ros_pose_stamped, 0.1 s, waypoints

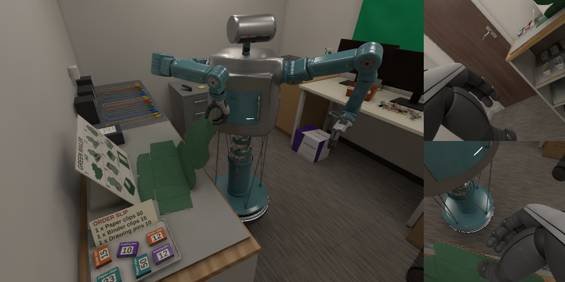R 385 -109 1049, -13 -63 -77, -32 76 -57, 25, tips 15 28 124, 21 66 125, 4 70 125. L 249 450 892, 37 -18 -91, -83 38 -42, 50, tips 15 -14 125, 21 -79 126, 4 -79 125. Base. Camera 1246 100 1493, -82 -20 -54, -22 97 -1
right_pose: {position: {x: 0.3854, y: -0.1090, z: 1.0489}, orientation: {x: 0.131, y: -0.931, z: 0.320, w: 0.113}}
right_gripper: {position: 0.0251}
right_thumb: {thumb_x: 0.0155, thumb_y: 0.0279, thumb_z: 0.1235}
right_index: {index_x: 0.0211, index_y: 0.0664, index_z: 0.1246}
right_middle: {middle_x: 0.0041, middle_y: 0.0696, middle_z: 0.1247}
left_pose: {position: {x: 0.2490, y: 0.4499, z: 0.8915}, orientation: {x: -0.526, y: 0.824, z: -0.181, w: 0.111}}
left_gripper: {position: 0.0499}
left_thumb: {thumb_x: 0.0150, thumb_y: -0.0142, thumb_z: 0.1246}
left_index: {index_x: 0.0207, index_y: -0.0790, index_z: 0.1258}
left_middle: {middle_x: 0.0039, middle_y: -0.0791, middle_z: 0.1255}
base: {forward: 0.0000, left: 0.0000, turn_left: 0.000}

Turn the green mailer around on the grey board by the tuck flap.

right_pose: {position: {x: 0.3926, y: -0.1177, z: 1.0339}, orientation: {x: 0.140, y: -0.930, z: 0.321, w: 0.107}}
right_gripper: {position: 0.0296}
right_thumb: {thumb_x: 0.0148, thumb_y: 0.0256, thumb_z: 0.1236}
right_index: {index_x: 0.0209, index_y: 0.0693, index_z: 0.1258}
right_middle: {middle_x: 0.0041, middle_y: 0.0698, middle_z: 0.1252}
left_pose: {position: {x: 0.2490, y: 0.4498, z: 0.8909}, orientation: {x: -0.526, y: 0.824, z: -0.181, w: 0.111}}
left_gripper: {position: 0.0504}
left_thumb: {thumb_x: 0.0151, thumb_y: -0.0142, thumb_z: 0.1246}
left_middle: {middle_x: 0.0040, middle_y: -0.0790, middle_z: 0.1249}
base: {forward: 0.0000, left: -0.0001, turn_left: 0.001}
